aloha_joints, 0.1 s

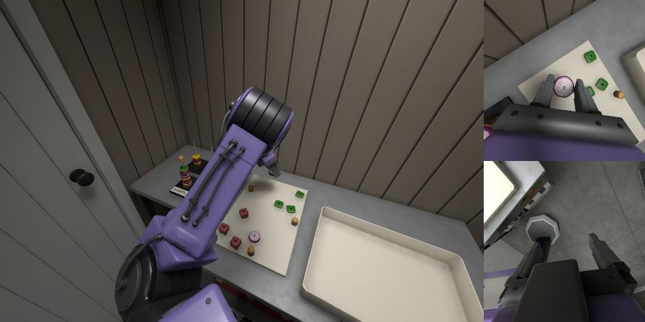R joints 170 75 46 105 42 164 135, 374 -404 356, 0 0 -100, 0 -100 0, 94. L joints 135 5 -41 92 83 -56 103, 562 489 126, 46 -11 -88, -24 -97 0, 41. Torso joints 748. Base. Head 55 36. Camera 100 71 620, 46 66 -59, 82 -58 0
[2.350, 0.085, -0.722, 1.604, 1.449, -0.985, 1.801, 0.43, 2.964, 1.301, 0.796, 1.825, 0.741, 2.857, 2.354, 1.00, 0.748, 0.000, 0.000, 0.000, 0.957, 0.632]

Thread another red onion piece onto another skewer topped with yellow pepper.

[2.434, 0.171, -0.857, 1.547, 1.372, -1.121, 1.888, 0.41, 2.965, 1.303, 0.794, 1.827, 0.739, 2.857, 2.354, 1.00, 0.748, 0.000, 0.000, 0.000, 0.955, 0.631]
